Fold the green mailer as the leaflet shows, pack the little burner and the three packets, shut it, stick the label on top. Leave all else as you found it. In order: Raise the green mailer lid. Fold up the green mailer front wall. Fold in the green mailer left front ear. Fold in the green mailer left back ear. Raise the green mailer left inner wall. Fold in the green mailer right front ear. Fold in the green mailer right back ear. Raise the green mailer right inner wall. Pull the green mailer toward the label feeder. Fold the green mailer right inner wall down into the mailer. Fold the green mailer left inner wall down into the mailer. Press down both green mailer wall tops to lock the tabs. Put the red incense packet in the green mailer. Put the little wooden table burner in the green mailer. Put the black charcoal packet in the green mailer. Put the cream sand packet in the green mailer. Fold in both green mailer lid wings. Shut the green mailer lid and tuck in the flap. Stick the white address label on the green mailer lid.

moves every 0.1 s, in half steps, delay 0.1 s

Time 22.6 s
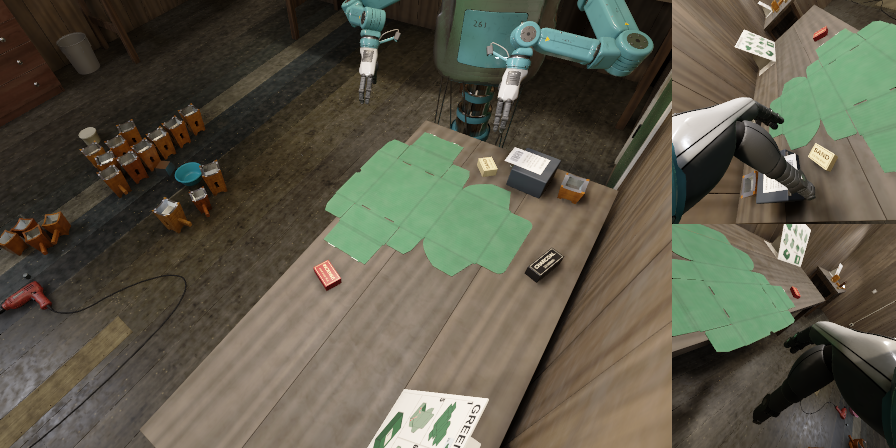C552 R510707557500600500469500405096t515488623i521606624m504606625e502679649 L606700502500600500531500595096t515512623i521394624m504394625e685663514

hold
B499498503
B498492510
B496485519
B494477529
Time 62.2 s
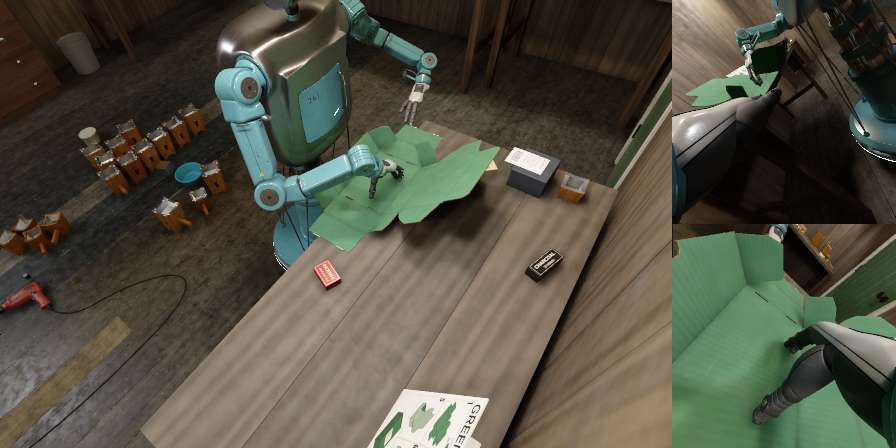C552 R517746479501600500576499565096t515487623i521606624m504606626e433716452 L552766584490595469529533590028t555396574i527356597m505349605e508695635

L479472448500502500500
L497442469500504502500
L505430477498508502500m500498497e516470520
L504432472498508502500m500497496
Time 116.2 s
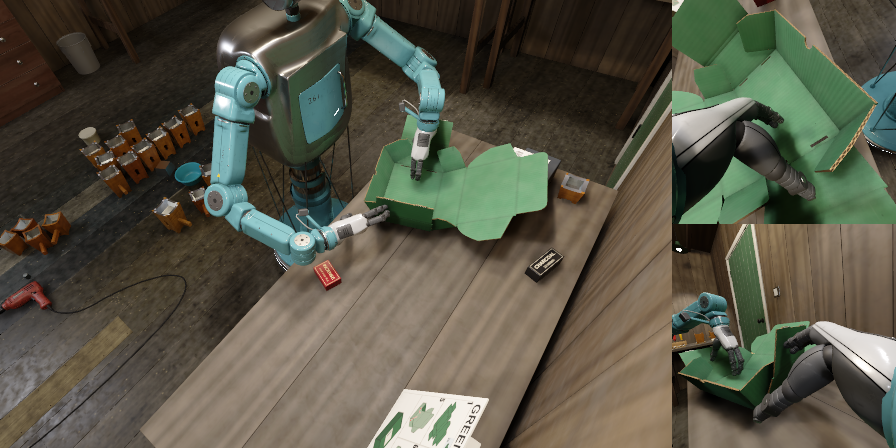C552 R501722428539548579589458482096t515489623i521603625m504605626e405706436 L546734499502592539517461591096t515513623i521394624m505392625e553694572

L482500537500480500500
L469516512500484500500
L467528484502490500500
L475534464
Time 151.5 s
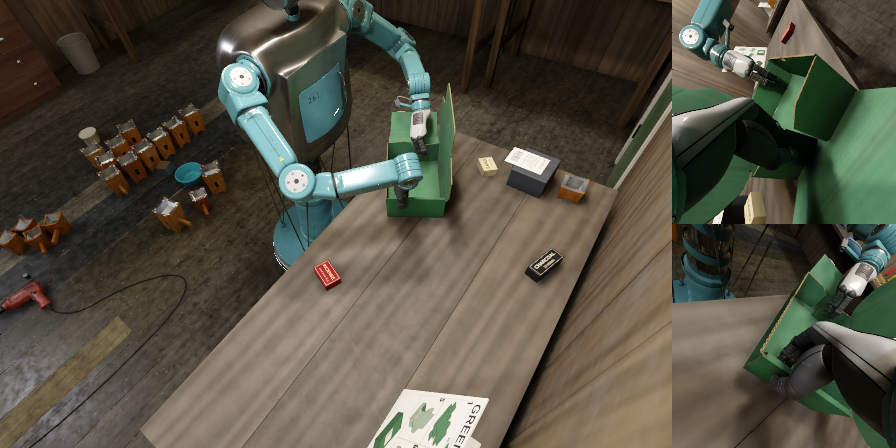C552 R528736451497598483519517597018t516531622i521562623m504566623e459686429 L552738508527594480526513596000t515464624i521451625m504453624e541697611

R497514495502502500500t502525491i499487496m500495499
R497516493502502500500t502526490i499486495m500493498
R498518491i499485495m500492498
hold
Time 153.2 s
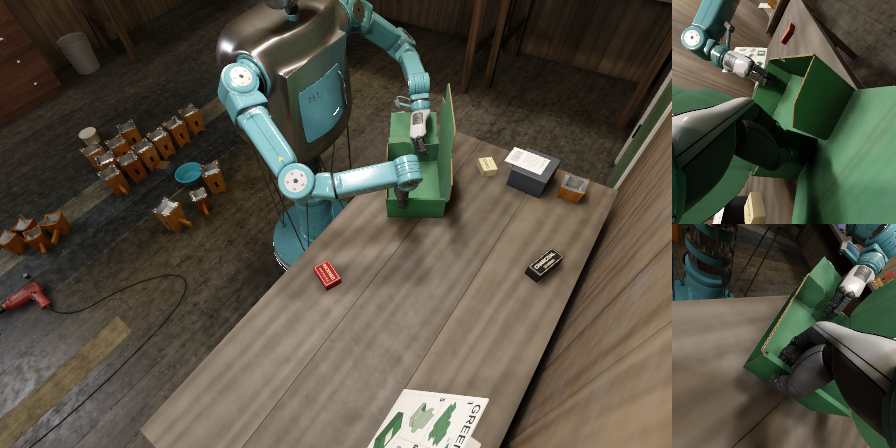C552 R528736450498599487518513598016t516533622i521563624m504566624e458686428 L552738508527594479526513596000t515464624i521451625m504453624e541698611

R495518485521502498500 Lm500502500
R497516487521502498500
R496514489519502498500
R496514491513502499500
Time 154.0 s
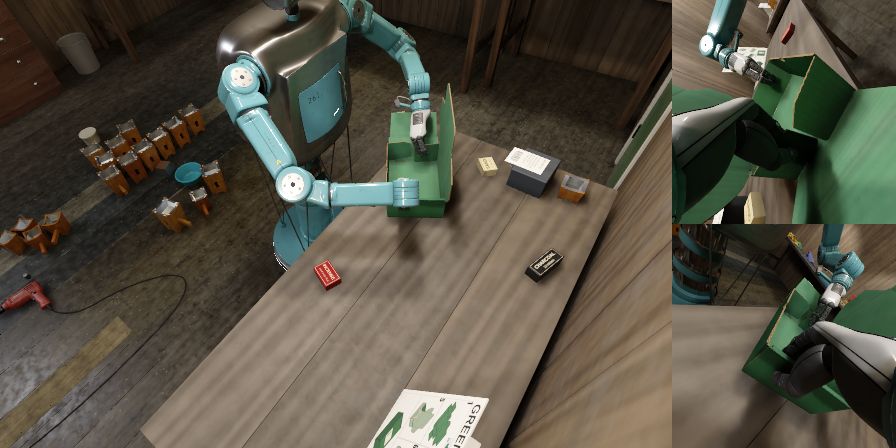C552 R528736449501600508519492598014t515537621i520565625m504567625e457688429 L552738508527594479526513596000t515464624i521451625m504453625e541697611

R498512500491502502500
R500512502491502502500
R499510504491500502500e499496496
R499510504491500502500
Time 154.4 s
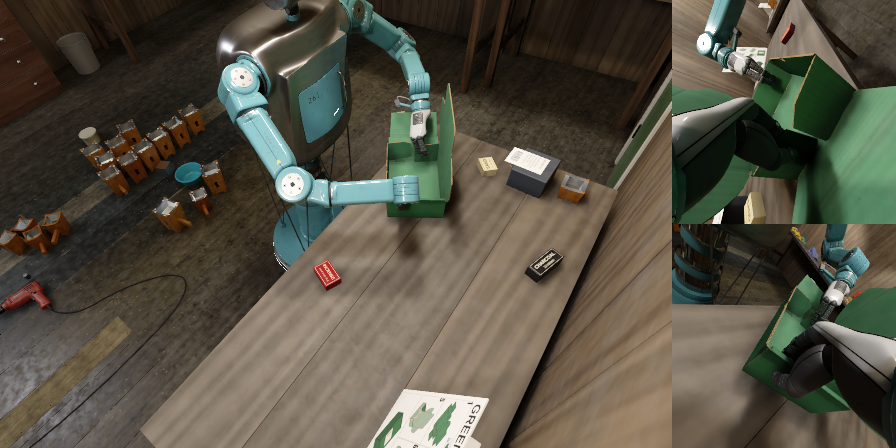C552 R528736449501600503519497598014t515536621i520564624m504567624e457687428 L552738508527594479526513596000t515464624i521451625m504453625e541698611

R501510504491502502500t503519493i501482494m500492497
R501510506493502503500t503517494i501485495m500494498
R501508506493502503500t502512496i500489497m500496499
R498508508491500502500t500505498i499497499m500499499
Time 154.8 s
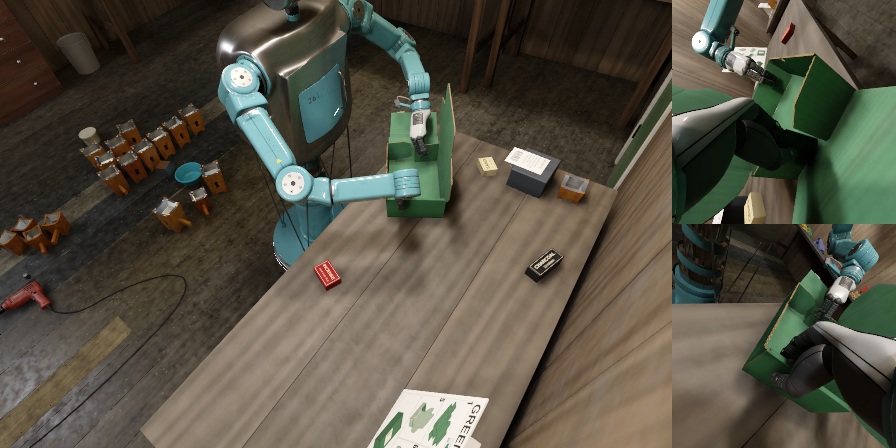C552 R528736450500600497519503598015t516534622i521563624m504566624e458686428 L552738508527594479526513596000t515464624i521451625m504453625e541698611

R500508508491500502500t500501499i499501500m500501500
R500506508493502503500t500501499i499502500m500502500
R500506508494502501500
R500504508492500500500t500503499i499502500m500502500
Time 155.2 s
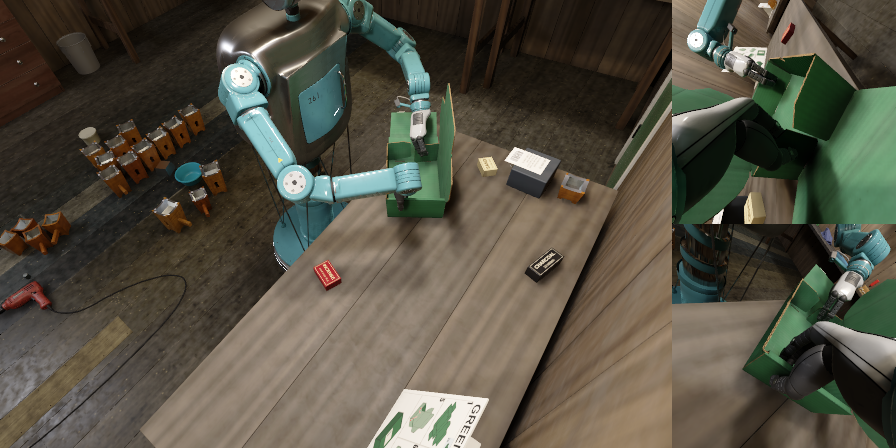C552 R528736451498600492519509598021t515530622i520565624m504567624e458686428 L552738508527594479526513596000t515464624i521451625m504453625e541698611

R500502508491500502500t500501499i500504500m500505500
R502500509493500503500t501494501i500509501m500509501
R503502507494502501500i501507501m500506501
R502504502t501497501i501505501m500501501
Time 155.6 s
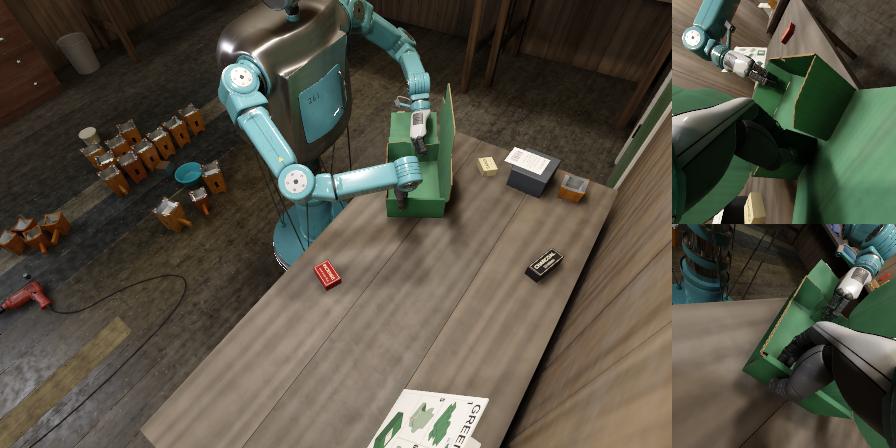C552 R528736452497599486519515597033t515525623i520571625m504574624e459686428 L552738508527594479526513596000t515464624i521451625m504453625e541698611

R499506496t500498501i502502500m500501501
R497508493t501512499i501492499m500497500
R499508494500502500500t500507499i500495499m500499499 Lt501482494m501503498
R499506494t500507499i500495499m500498499
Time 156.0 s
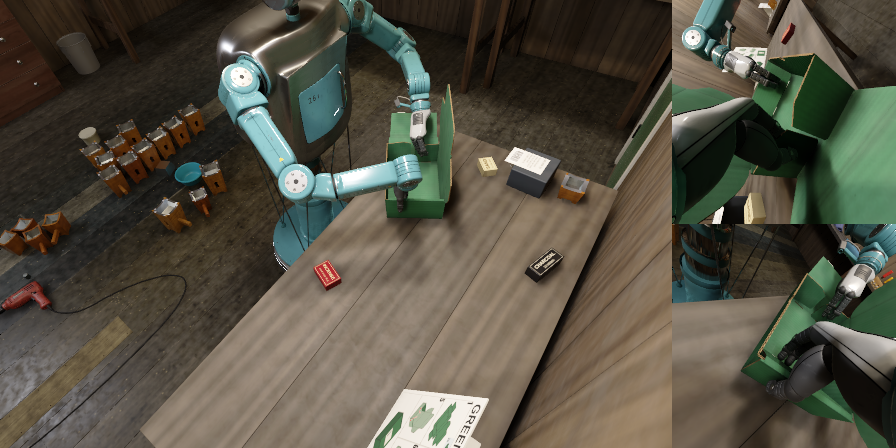C552 R528737452497599485519515597036t515523624i521573625m504575625e458686428 L552738507527594479526513596000t515464623i521451625m504452625e541698611

R499506494502502500500t500507499i500496500m500498500
R499506494t501507499i500495499
R499506494t501507499i499494499m500497500
Rt501508498i499493498m500496499
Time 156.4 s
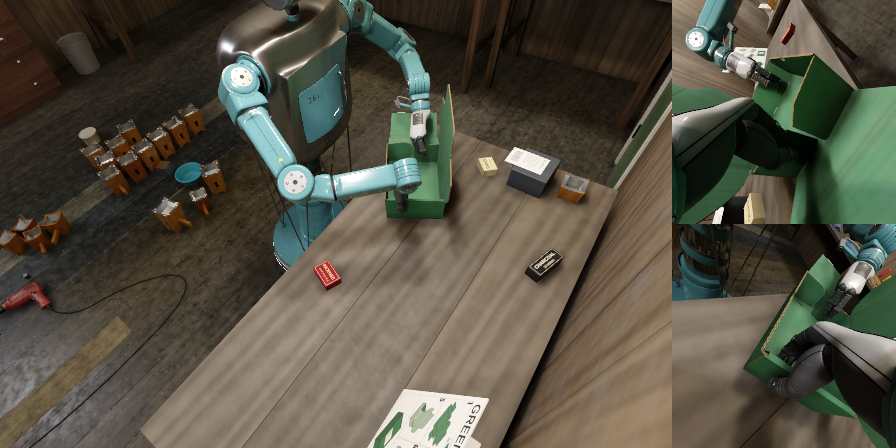C552 R528738450497599486521515597027t515529624i521569625m504572625e458686428 L552738507527594479526514595000t515464624i521451625m505452625e541698611

R500504498498500500500t501508498i500493499m500496499
R500502498498498502500t501509498i500493499m500496499
R500502498498498502500t501509498i500493499
R500504498496498501500t501511497i500492498m500497499
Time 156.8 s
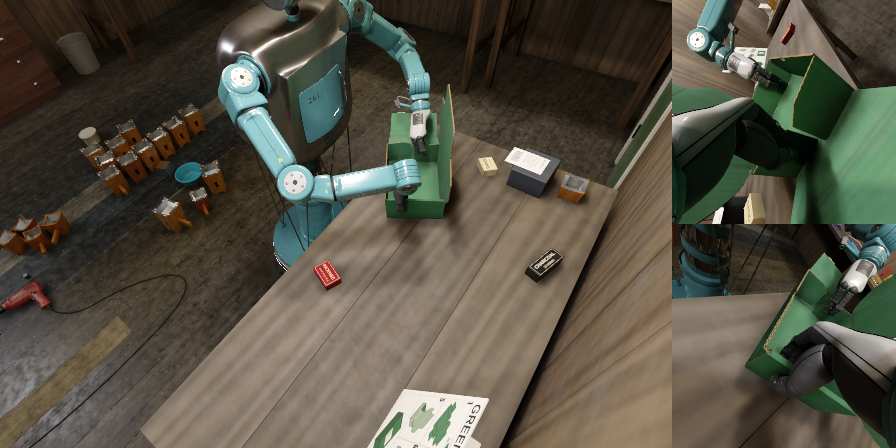C552 R528739450497599485520516597021t516531623i521566625m504569624e458686428 L552738507527594479526514595000t515464624i521451625m505452625e541698611

R499504496t501512497i500491498m500496500
Rt501513496i499490497m500495499
R499504496498500502500t501514496i499489497
R499506496
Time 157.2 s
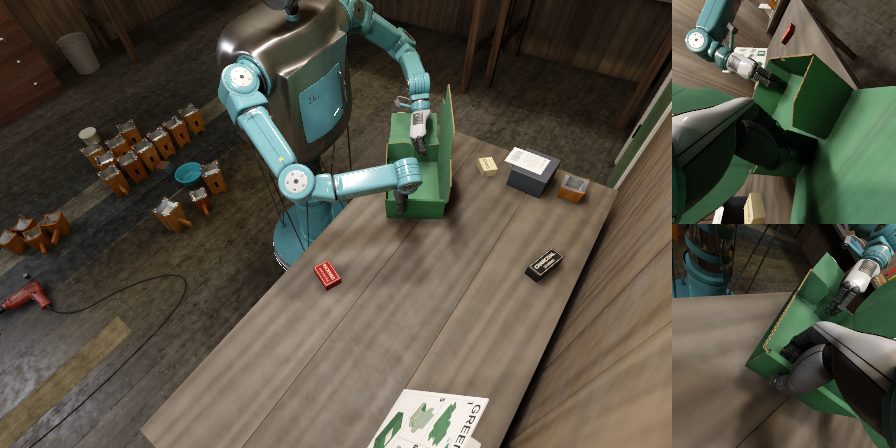C552 R528738449497598483519517597020t516532623i521566625m504569625e458686428 L552738507527594479526514595000t515464624i521451625m505452625e541698611

Rt501516495i500488497m500494499
R499506496498500500500
R499504496500500500500t501518494i500487496m500494498 Lt502483494m500505497
R499504494509500498500
R499502494517500498500t501519493i499486496m500493498
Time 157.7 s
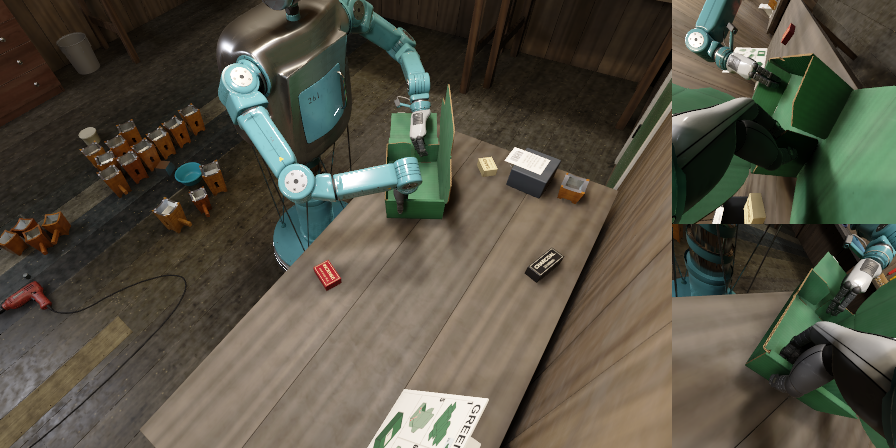C552 R528738449497599483519517597019t516533623i521565625m504568625e458686428 L552738507527594479526514595000t515464624i521451625m504452625e541698611

R499500494521500496500t501521492i499484495m500492497
R499498494524500495500
R499498496524500495500t502522492i499482494m500492497
R499496496521500496500
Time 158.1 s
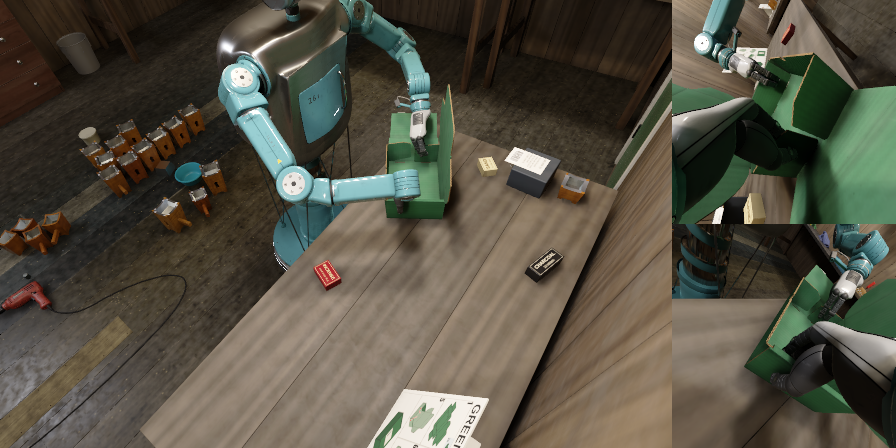C552 R528738449500600497519503598016t515535623i521564625m504566624e457687428 L552738507527594479526514595000t515464624i521451625m504452625e541698611

R500496498513500497500t502522491i499482493m501492497
Rt502523491i499481493m501491498
R502500502
Rt502523490i499482492m500492497
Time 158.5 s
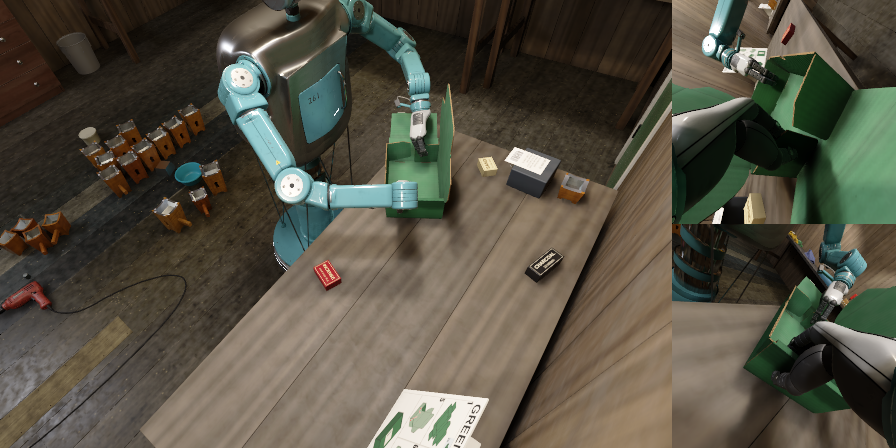C552 R527738448502600507519493598008t516539622i521560624m505562623e456688428 L552738507527594479526514595000t515464624i521451625m504452625e541698611

Rt502523490i499483493m500493497
Lt502487496i499512495m500503499
Rt502522490 Lt500495499i500504499m500501500
Rt502522490 Lt500501500i500499500m500499500
Ri501483493 Lt500501500
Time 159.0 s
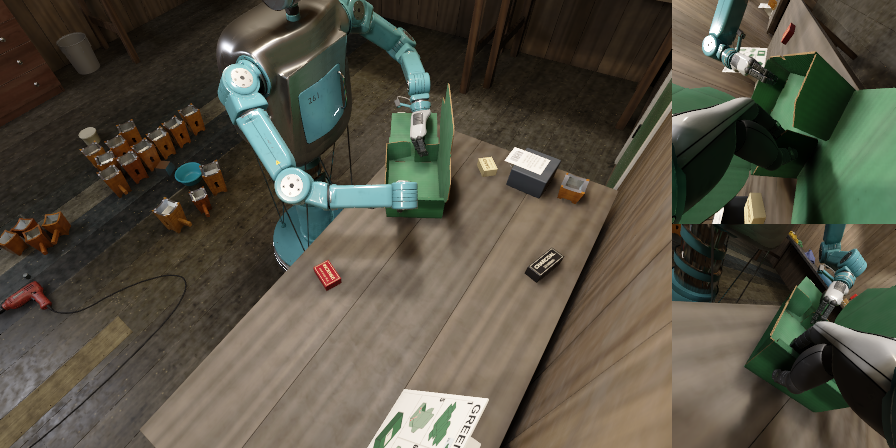C552 R527738448502600507519493598004t515540622i519558624m504561623e456688428 L552738507527594479526514596000t515465624i521450626m504452625e541698611

Lt500502500i500498500m500498500
Lt500502500i500498500m500497500
Lt500505500i500490501m500492500
Lt500509500i500487500m500488500
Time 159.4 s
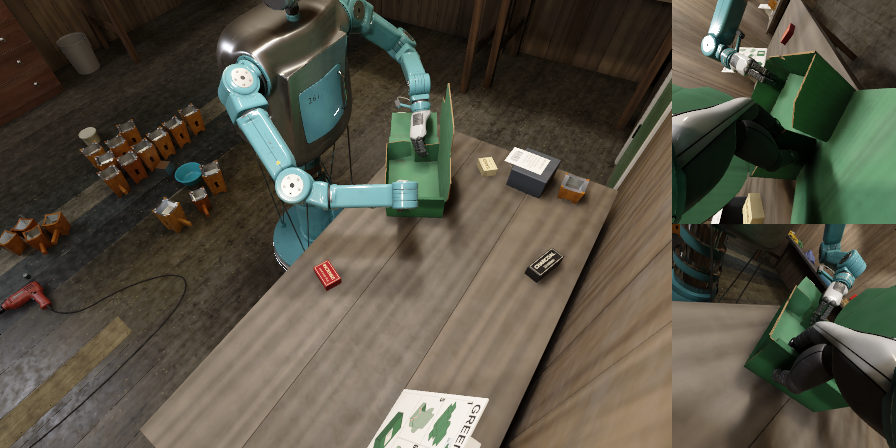C552 R528738448502600507519493598004t516541622i522558624m504561623e456688428 L552738507527594479527514595004t515468624i521448626m504450625e541698611

Lt501509500m500487501
Lt500505500
Lt500501500i500498500
Lt500498500
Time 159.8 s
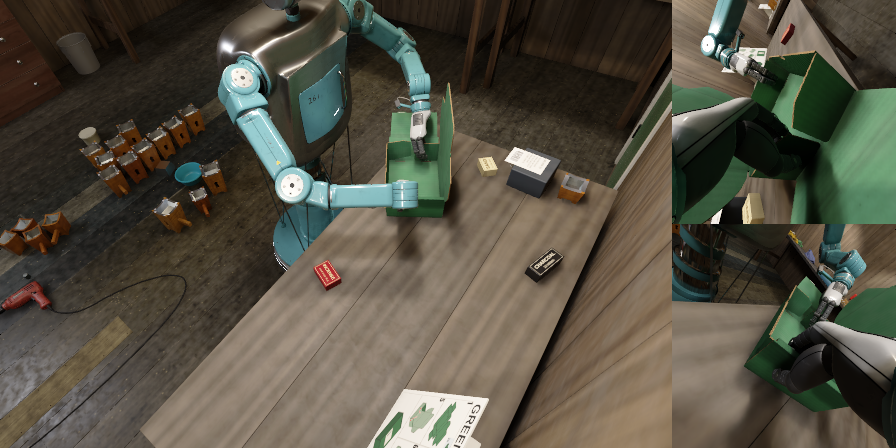C552 R528738448502600507519493598004t516541622i522558624m504561623e456688428 L552738507527594479527514595025t515476624i521436625m504437625e541698611

L500496500t500501500i500496500m500496500
L492472507t500502500i500495500m500494500
R498502500 L487446513t500501500i500496500m500496500
R494502501500504500500 L487436522499498504500t500505500i500493500m500493500
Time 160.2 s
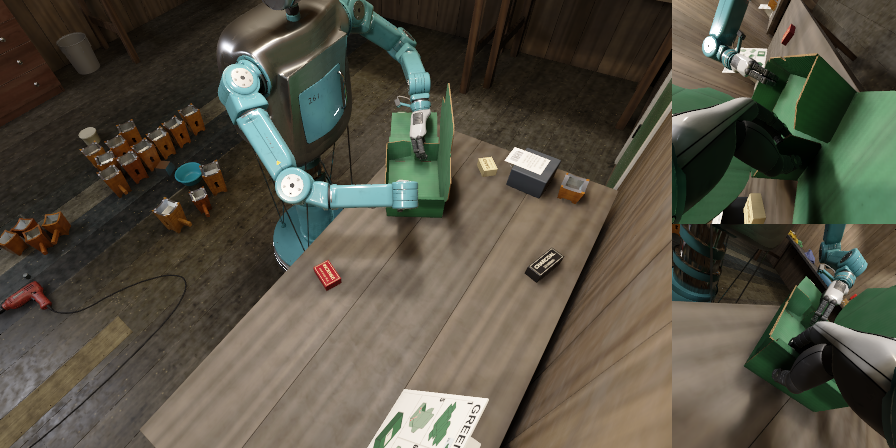C552 R528738448502600507519493598004t516541622i522558624m504561623e456688428 L551734508527594479527514595030t515477624i521432626m504432626e542696612

R489500502500510500500 L492438529498498510500t500501500i500497500m500497500
R487500501500512500500 L500442539496496518500t500506500i500493500m500493500
R487500501500512500500t501521491m500492497 L508448547495494523500t500501500i500498500m500498500
R487500503500512500500 L513454552494494527500t500507500i500493500m500494500
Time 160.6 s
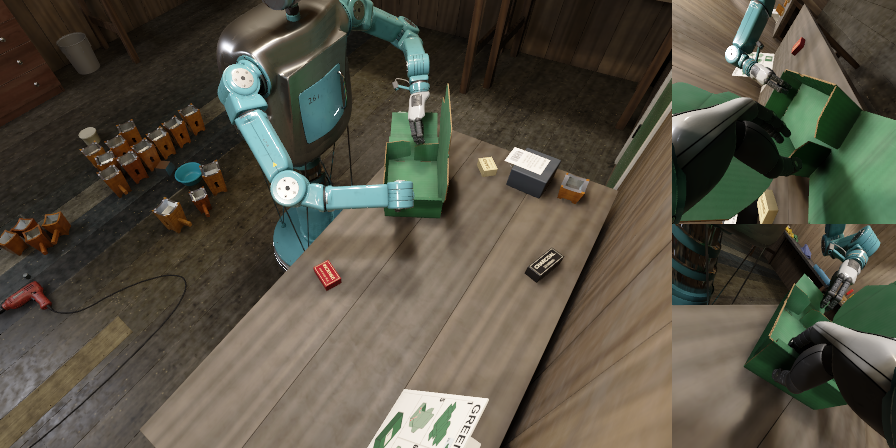C552 R526738449502600507526493596004t516541622i522558624m504561623e451690427 L549721515519596478523518596040t515480624i521426626m504426626e544684621

R487500501500512500500 L515458552494494529500t500502500i500499500m500499500
R487500501500512500500 L516466547494492529500t500507500i500494500m500494500
R487500501502512500500 L520476541494492527500t500501500i500499500m500498500
R487500501502512500500 L521490533494490527500t500507500i500493500m500493500
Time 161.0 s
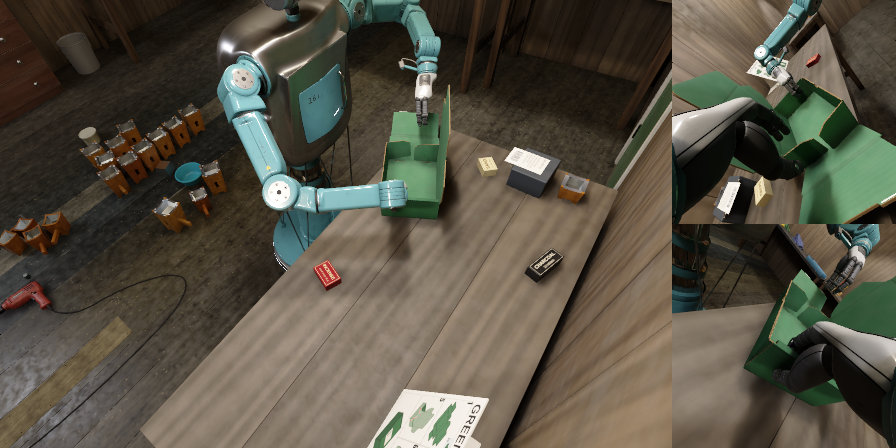C552 R523738449503600507534493594004t515541622i522558624m504562624e446692425 L552713526500596473513526596049t515485624i521421626m504421626e544665632

R487500501500512500500 L525498528494490527500t501501500i500498500m500499500
R485500501500512500500 L525504526494490527500t501507500i500493500m500494500
R487498501500514500500 L525508524494488527500t500502500i500499500m500499500
R487500501500512500500 L526512520494488527500t500507500i500494500m500493500
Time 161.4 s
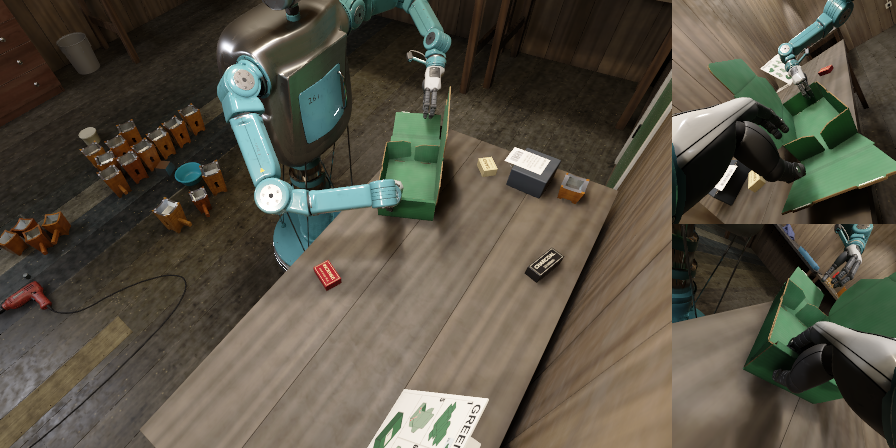C552 R520738449503600507542493590004t514540622i522557624m504562624e440693424 L556713532483593468500532595059t515490624i521416626m504416626e543658635

R487500501500512500500e475498491 L528514521494488527500t500502500i500498500m500498500
R487500501500512500500 L526516520494488527500t500507500i500493500m500493500
R485500501500512500500 L526516520494488527500t500502500i500498500m500498500
R487500501502512500500 L526514520494488527500t500506500i500494500m500494500
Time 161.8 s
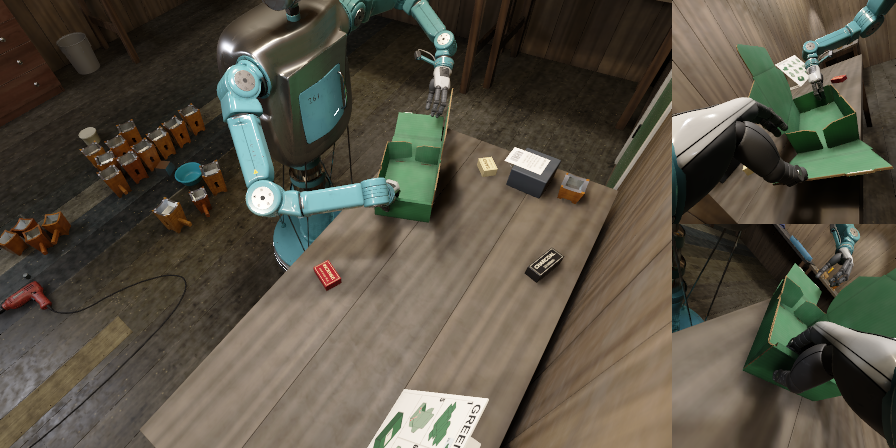C552 R517738450504600506550493586004t514540622i522557624m504562624e435693423 L562716536468587462485535592069t515495624i521411626m504411626e541663635

R487500501502512500500 L526516520494490527500t500503500i500497500m500497500
R487500501500514500500t504521490i498485493m500490495 L526516520494490525500t500505500i500495500m500495500
R485500501500514500500 L526516520494488525500
R487500501500512500500 L524516520494488527500t500504500i500496500m500496500
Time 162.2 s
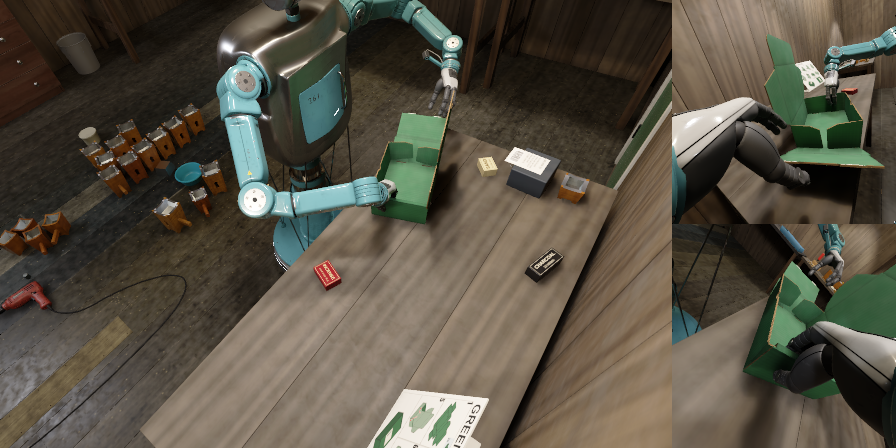C552 R515738450504600506558493581005t513540622i522557624m504562624e430693422 L567718540455577455471535589079t515500624i521406626m504406626e539671634

R487500501500512500500 L524516520494488527500t500503500m500497500e488542489
R489500502500512500500 L527516518494488525500t500504500i500497500m500496500e487546487
R487500501500512500500 L526518520494488525500t500503500i500497500e487546485
Rt506521490 L526518520494488525500t500503500i500497500m500496500e491538484
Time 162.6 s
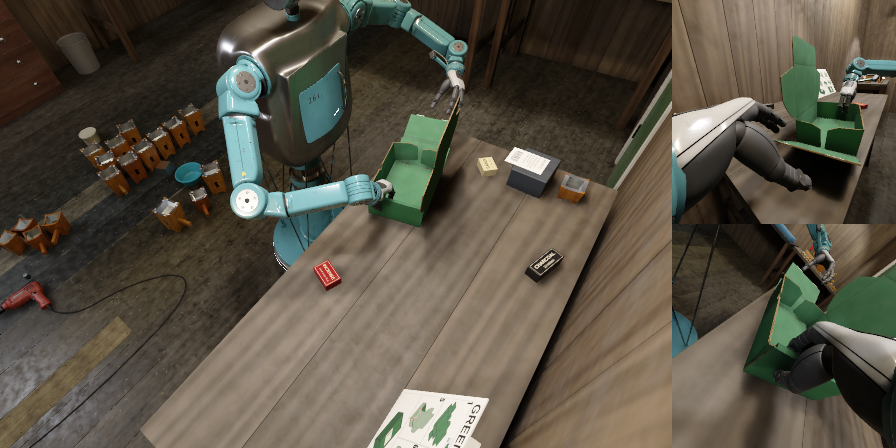C552 R512738450505600505564493576004t513540622i521557624m504562624e426693422 L571721543447566448458533585086t515504624i521402626m504403626e537678633

L525514518494490525500e493532484
R500500500 L514510511497494516500e496520489
Le498508498
hold
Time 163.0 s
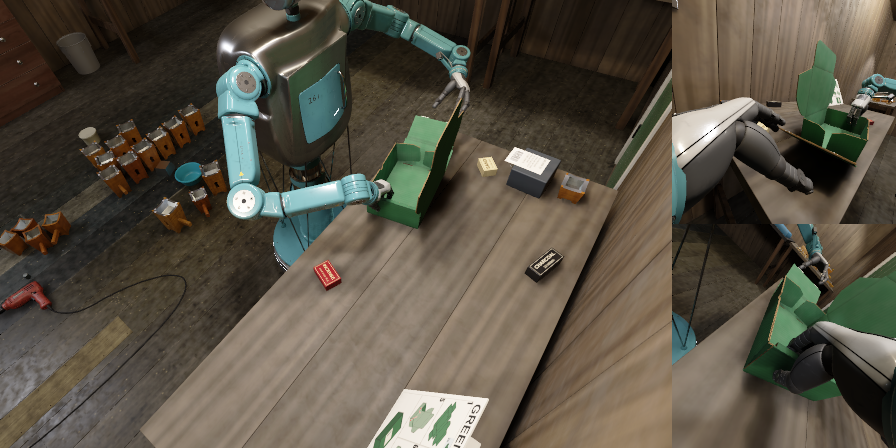C552 R511738450505600505566493574004t514540622i521557624m504562624e425693421 L576723547440555441447528580093t515507624i521399626m504399626e536685629

hold
hold
Le488522491
Le477544483
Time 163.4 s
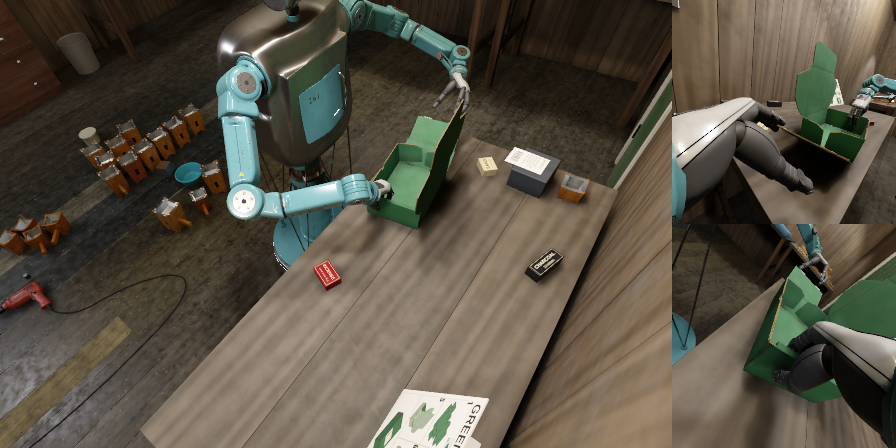C552 R511738450505600505566493574004t514540622i521557624m504562624e425693421 L576723547440555441447528580093t515507624i521399626m504399626e536685630

Le473556476
Le472556469
Le474556461
Le477554456
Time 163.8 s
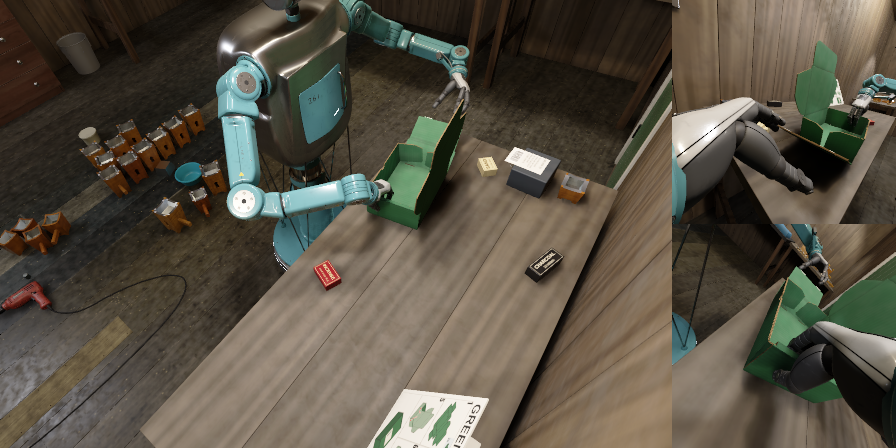C552 R511738450505600505566493574004t514540622i521557624m504562624e425693421 L576723547441555441447528580093t515507624i521399626m504399626e529698623

Le481548455
hold
Le496510489
hold
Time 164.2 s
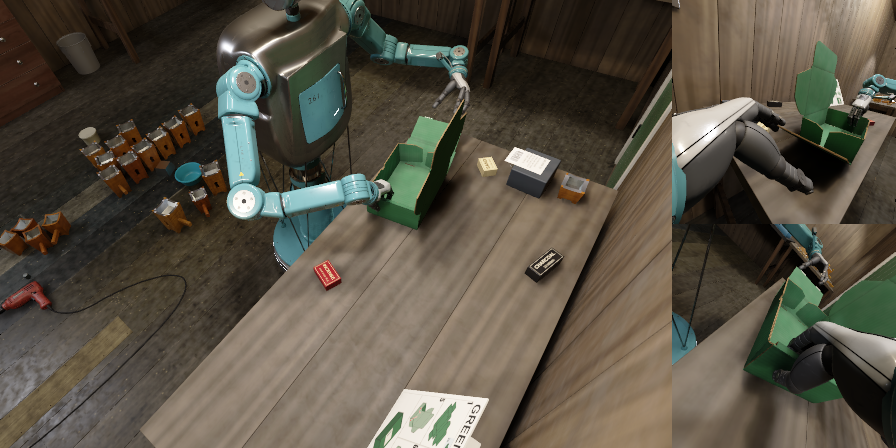C552 R511738450505600505566493574004t515540622i521557624m504562624e425693421 L576724547441555441447528580093t515507624i521399626m504399626e526705616

hold
L472512514502492502500
L444522531502484502500
L430526538502480502500
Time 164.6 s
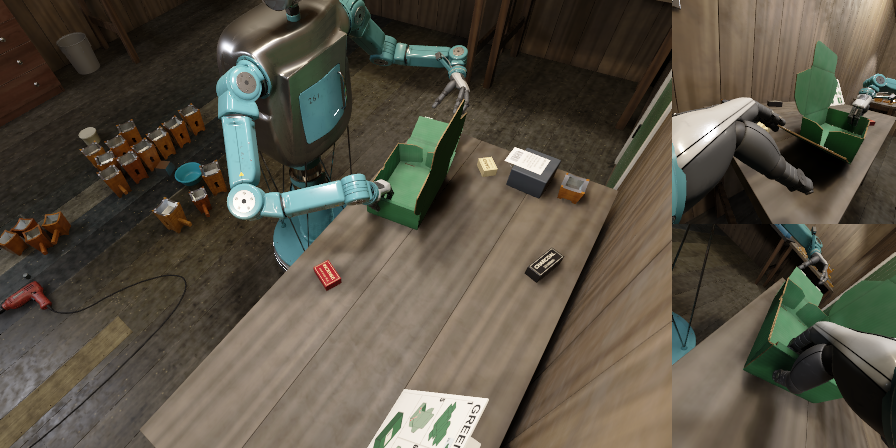C552 R512738450505600505566493574004t515540622i521557624m504562624e425693421 L572725549442555439443527578093t515507624i521399626m504399626e518706620

L434530531500480502500
L444542510500486502500
L457552489500492502500
L476546480
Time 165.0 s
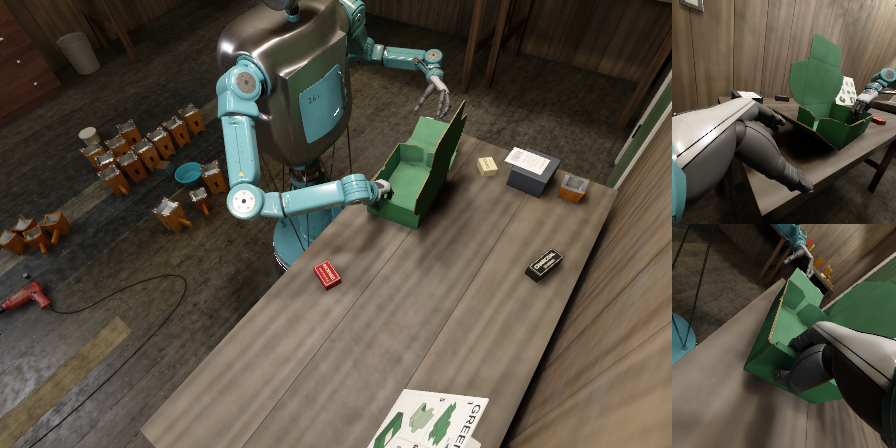C552 R511738450505600505566493574004t515540622i521557624m504562624e425693421 L560731553449554433434526571093t515507624i521399626m504399626e503708623

L486530481500500498500
L489504477497504487500
L486484470490504479500
L483470466490498481500
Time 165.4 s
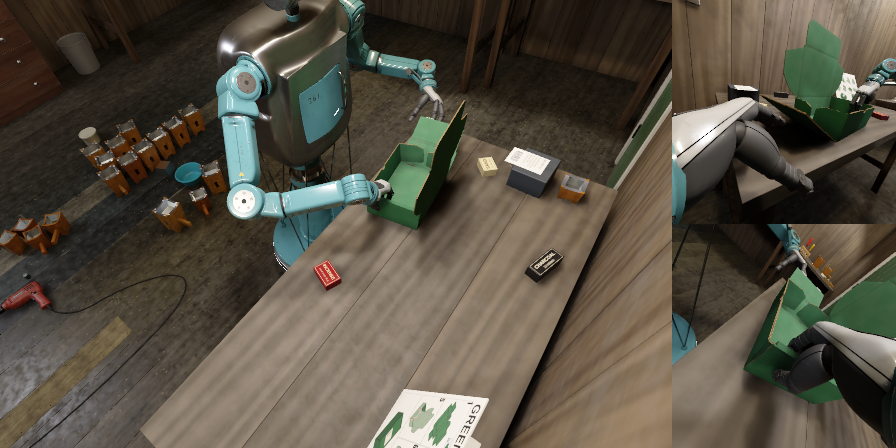C552 R511738450505600505566493574004t515540622i521557624m504562624e425693421 L556737548452556432436531570093t515507624i521399626m504399626e498711619

L480466463492492490500
L476464462492488498500
L474464461492486500500
L474464461494486501500
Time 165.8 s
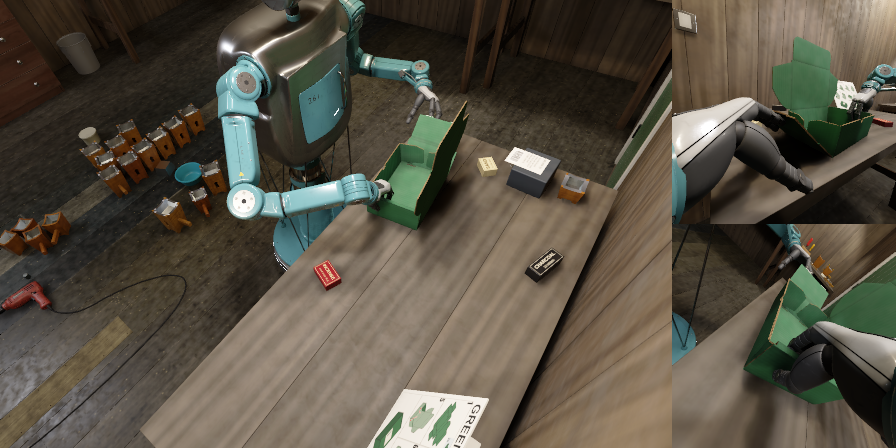C552 R511738450505600505566493574004t515540622i521557624m504561624e425693421 L553731541460555427435539565093t515507624i521399626m504399626e492713618

L474466461493486503500
L474472459493484503500i500500499
Rt505521491i499484493m501490495 L473478455493484503500
L470482452493482503500e462496494
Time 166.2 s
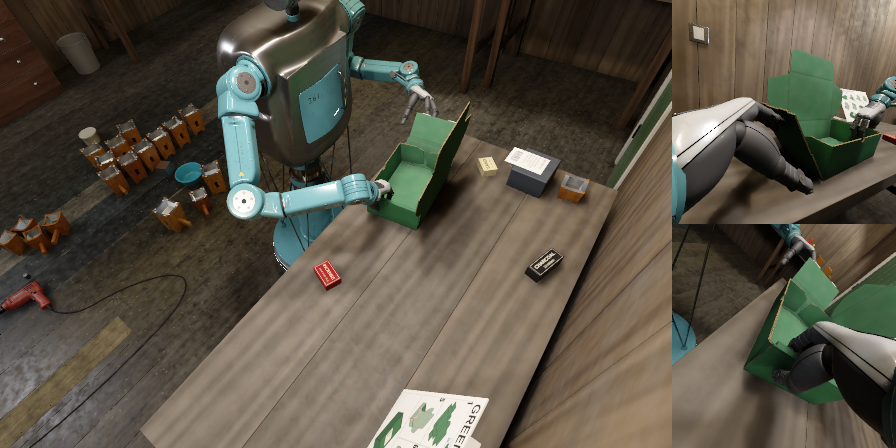C552 R511738450505600505566493574004t515540622i521557624m504561624e425693421 L547723531469550419427541554092t515507624i521400626m504399626e480714614

L470486452493482505500e466492499
L475492458494476507500i500499500e464490498
L482496461498472510500e461492493
L483498466498470508500e454494484
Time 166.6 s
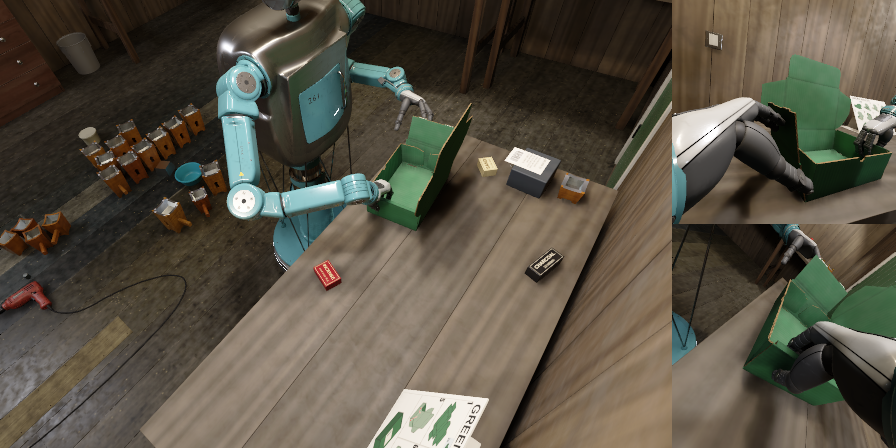C552 R511738450505600505566493574004t516540623i522557624m505561623e425693421 L542720521480546413417540540093t515507624i521399625m504399626e473712613

L483498468497468505500e445494471
L481506473495470495500e458488487
L480514477494474482500i500501501e491484521
L481522484495478476500e543486555
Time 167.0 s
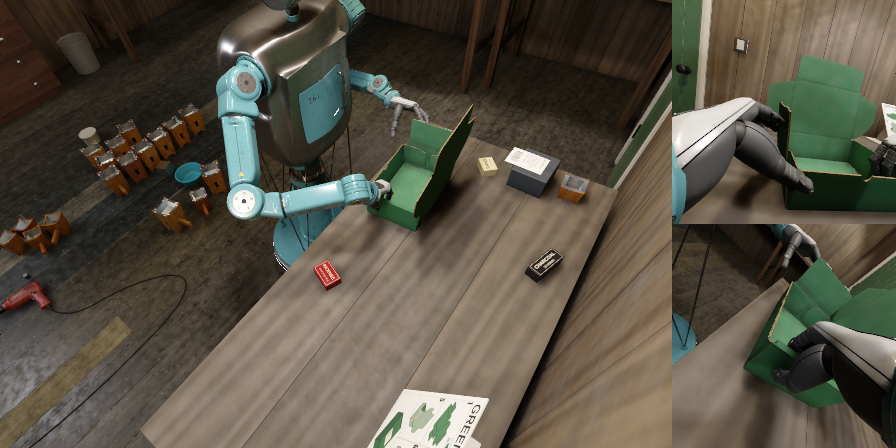C552 R511738450505600505566493574004t516540623i522557624m505561623e425693421 L539720515498543410411539521093t515507624i521398625m504399626e465710610

L486524489498482473500i500502501e584494564
L490516492503494470500i500503501e597498552
L492504490504508470500e585498533
L495498485509518475500i500503500e560500515
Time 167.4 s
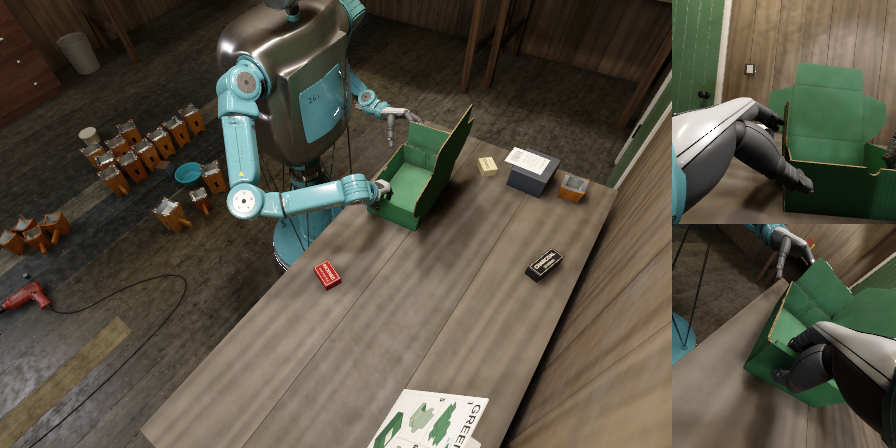C552 R511738450505600505566493574004t516540623i522557624m505561623e425693421 L536724512516540410418556510093t515507624i521398625m504399626e478709621

L496496481516522483500
L499496477520524492500i501501499
L497496477523524499500
L496498479528522502500e416530416
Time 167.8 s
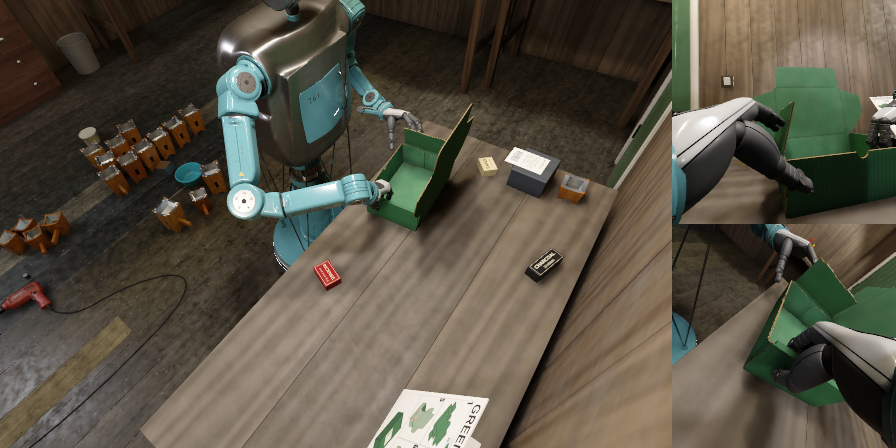C552 R511738450505600505566493574004t516539623i522557624m505560623e425693421 L535724507507550413430564531092t515507624i521400625m504399626e480711618

L496502481532516505500e433528412
L500508482533512507500i501501501e472526424
L502510482533508509500e500522443
L501506488521504507500e509514467
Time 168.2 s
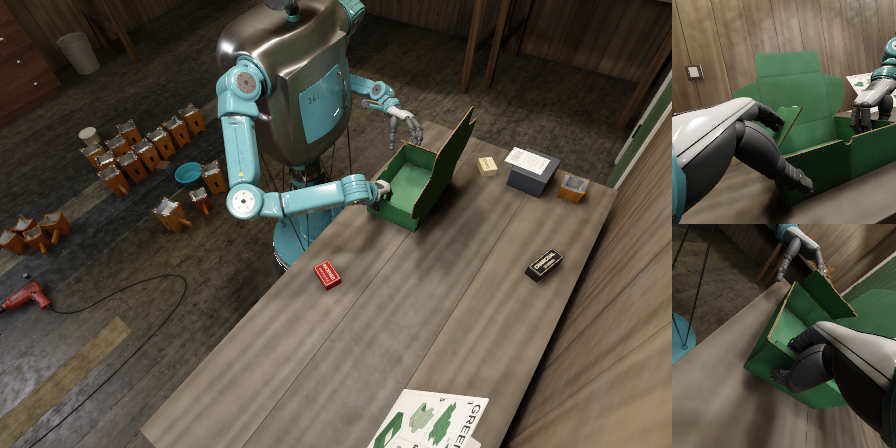C552 R511738450505600505567493574004t516539623i522557624m505560623e425693421 L535725504496567426432552551093t515507624i521399625m504398626e472717602

L499504496510502502500e506506489
Lm500502499
hold
L501502496500504500500t500499500i500502500
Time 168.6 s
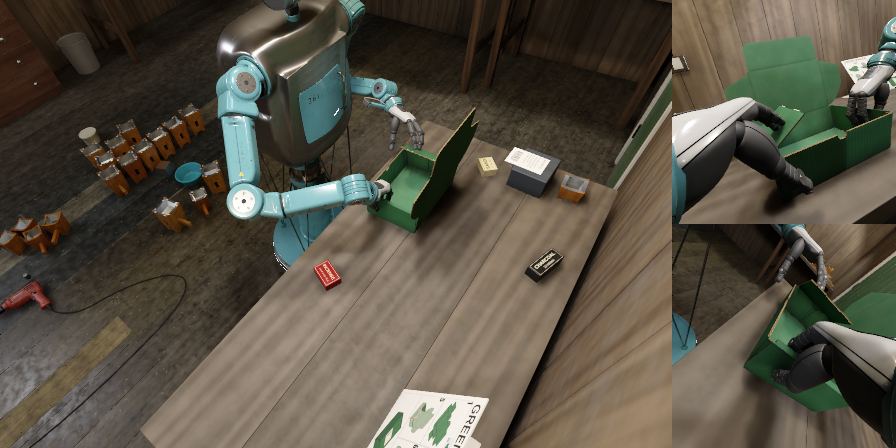C552 R511738450505600505566493574004t516539623i522557624m505560623e425693421 L535726503494572431431547555093t515507624i521399625m504398625e473717600

L511504488504514501500t500497501i500503501m500501501e554510506
L521506478510524502500t500498500i500502500m500503501e600516510
L526510473516528501500t500496501i500502501e616514501
L524512475520528500500t500490501i500506501m501506500e605510488
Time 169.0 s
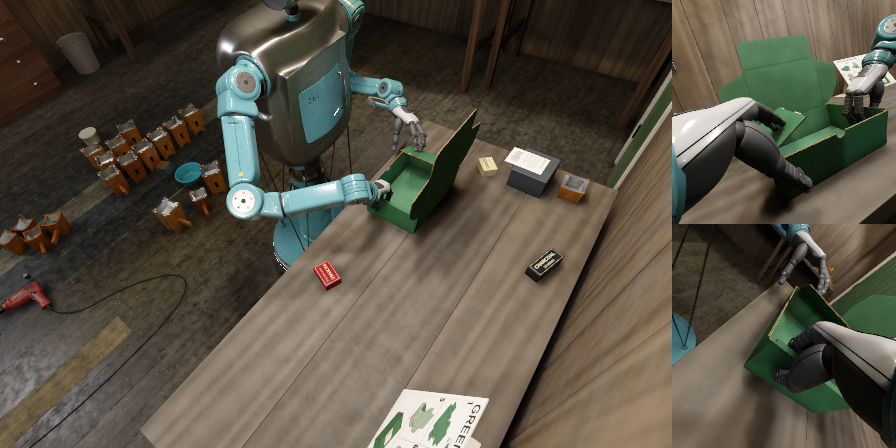C552 R511738450505600505567493574004t517539623i522557624m505559623e425693421 L537726501488574434437545563090t515505625i521401626m504398625e483719602

L512510482525522497500t501480502i500513502m501509501e580506479
L502510492530516492500t501478501i499514501m500509500e559504476
Rt502522490i498484492m500494497 L498510500533514489500t501476499i499516500m500511500e547502473
L498508502534514487500t500485498i500510499
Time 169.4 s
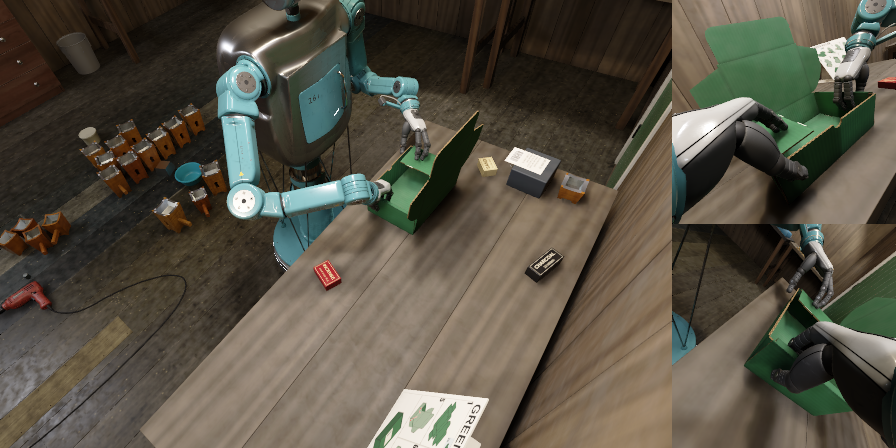C552 R511738450505600505567493574004t517539623i522557624m505559623e425693421 L539729498481587454451532581060t516485627i521415627m505404625e503721597

L495504505533516489500t499522498i501486498m499498500
L494500509531518488500t498510498i501501498m499517500
L497498512527522490500t499512498i500498498m499514500
L501498513523526489500t500513498i500491499m499502501
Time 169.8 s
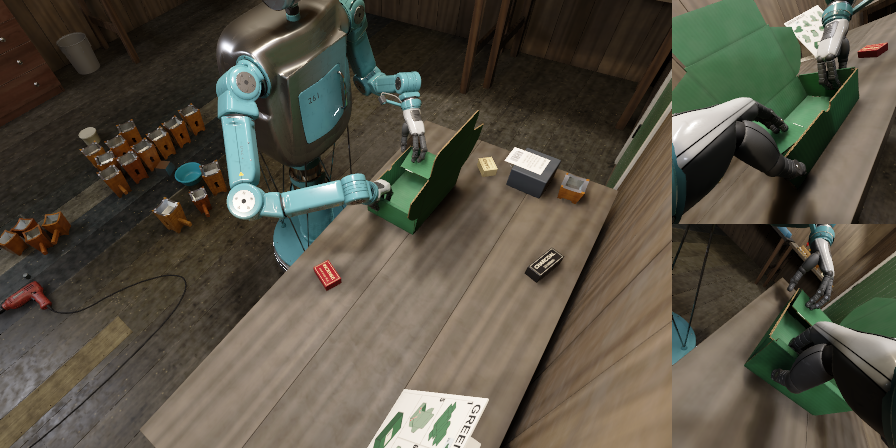C552 R511738450505600505566493574004t517540623i521558624m505559623e425693421 L539730500485595474462518590066t515491626i521413626m504406625e511720593

L506500511519530490500t500517500i500484501m499489501
L508500508513534488500t500502500i500498500m499500500
L514500503508536490500t500498500i500501500m500499500
L515502497508536490500t500502499i500497499m500495499
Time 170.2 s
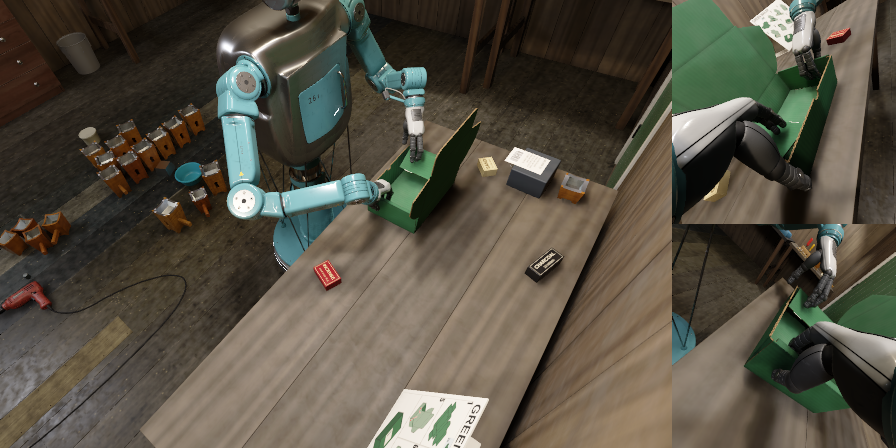C552 R511738451505600505566493574004t516540622i521558624m505560623e425693421 L540729503490599490483508598082t515503625i521405626m504407626e523716592

L516502493506536489500i500492499m500493499
L515504489502536490500t500503500i500497500m499495500
L516504485500536492500
L514504483499536494500t500497500i500503500m500503500
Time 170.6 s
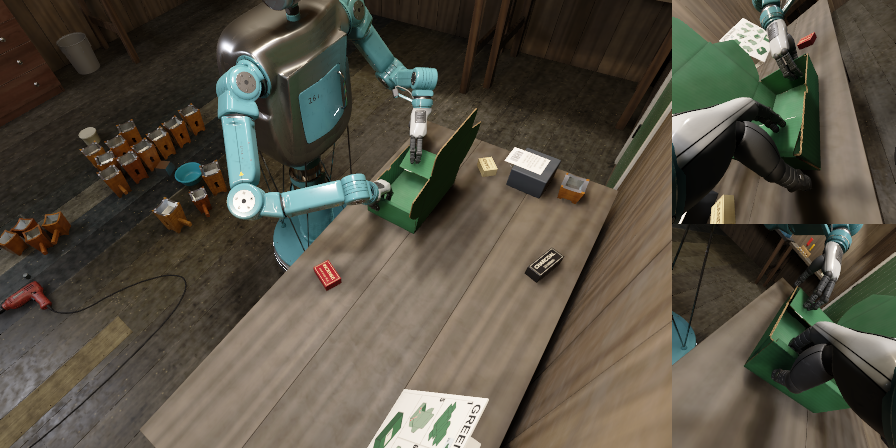C552 R511738450505600505566493574004t516540622i521558624m505560623e425693421 L544730501497600496514504599086t515504624i521403626m504402625e534711588

L513506480501532496500t500497500i500501500m500501500
Rt502520491i499483492m500492496 L510506482500530498500t501488501i500506501m500504500
L508506483500526498500t501477500i500514501m500508500
L508504483502524498500t501475499i500516500m500510500e513492468
